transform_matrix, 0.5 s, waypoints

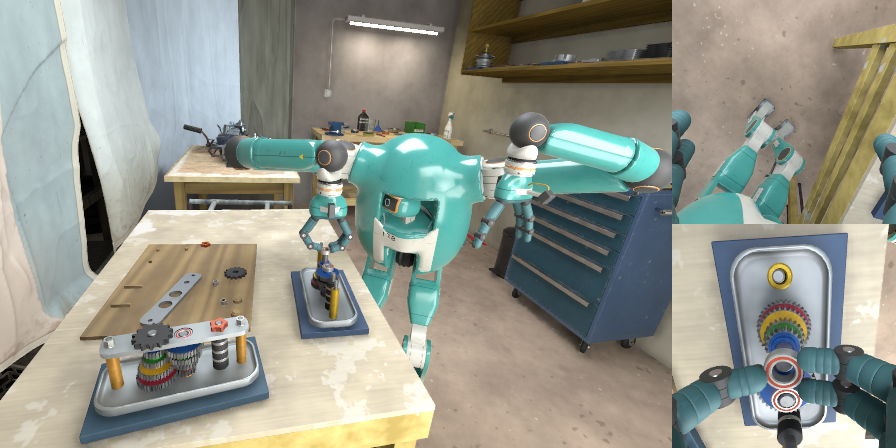R 417 -163 128, 1 1 -100, -48 88 0, 19, tips 0 -19 130, 12 16 131, -12 16 131. L 358 231 218, 0 0 -100, 69 -73 0, 126, tips 0 75 145, 12 -74 147, -12 -74 147. Base. Camera 1170 75 503, -90 -26 -36, -30 95 7
right matrix: -0.876 -0.483 0.012 0.417 -0.483 0.876 0.005 -0.163 -0.014 -0.001 -1.000 0.128; gripper: 0.019; thumb: 0.000 -0.019 0.130; index: 0.012 0.016 0.131; middle: -0.012 0.016 0.131
left matrix: 0.727 0.686 0.000 0.358 0.686 -0.727 0.005 0.231 0.003 -0.003 -1.000 0.218; gripper: 0.126; thumb: 0.000 0.075 0.145; index: 0.012 -0.074 0.147; middle: -0.012 -0.074 0.147
base: 0.000 0.000 0.000

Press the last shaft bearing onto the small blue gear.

right matrix: -0.875 -0.483 0.012 0.416 -0.483 0.875 0.006 -0.164 -0.013 -0.001 -1.000 0.116; gripper: 0.004; thumb: 0.000 -0.010 0.125; index: 0.012 0.007 0.126; middle: -0.012 0.008 0.126
